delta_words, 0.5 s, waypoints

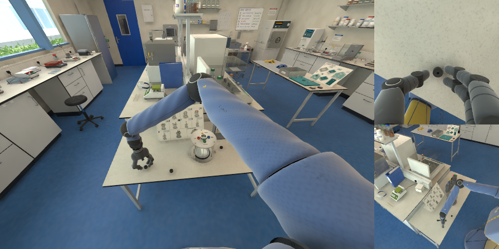R -303 802 490, 0 100 -1, 81 0 59, 31, tips 0 -28 176, 15 26 178, -15 26 178. Base. Camera 1638, 0 65 76, 100 0 0

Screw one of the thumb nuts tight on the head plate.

R left 1 down 8 away 2 tipaway 0 close 1t500500500i500500500m500500500 B500500500
